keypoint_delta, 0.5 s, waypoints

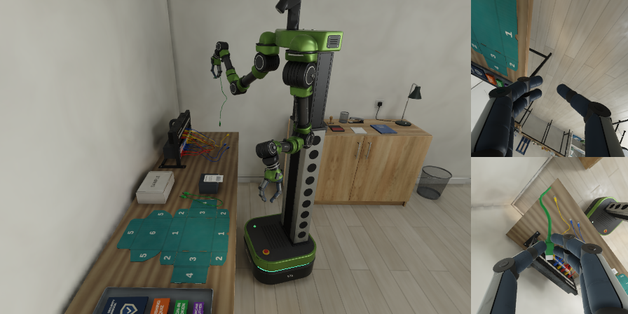R -158 390 2162, -1 100 1, 78 1 -63, 7, tips 0 -13 145, 12 10 146, -12 12 147. L 150 745 995, -24 88 -41, 93 33 16, 22, tips 0 20 146, 12 -19 147, -12 -19 147. Base. Camera 1706, 0 46 89, 100 1 0

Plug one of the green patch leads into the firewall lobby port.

R503497473506501494495500503t500515494i500490496m500486495 L500500500496498500504501501t500500500i500500500m500500500
